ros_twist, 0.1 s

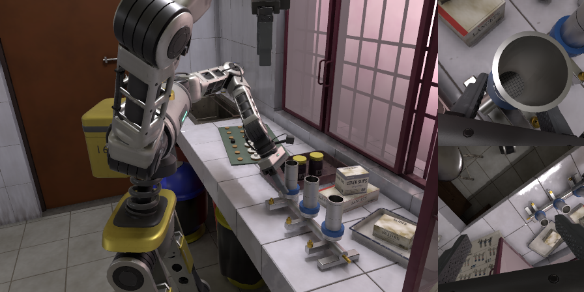R 303 -157 1396, 0 0 -100, 0 100 0, 110. L 407 178 915, 50 -26 -83, -46 -89 0, 59. Base. Camera 267 -850 1506, -7 91 -40, 100 6 -4

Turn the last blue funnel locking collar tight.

right_twist: {linear: {x: 0.000, y: 0.000, z: 0.000}, angular: {x: 0.00, y: 0.00, z: 0.00}}
right_gripper: {position: 0.110}
left_twist: {linear: {x: 0.000, y: 0.000, z: 0.000}, angular: {x: 0.00, y: 0.00, z: 0.00}}
left_gripper: {position: 0.052}
cmd_vel: {linear: {x: 0.000, y: 0.000}, angular: {z: 0.00}}
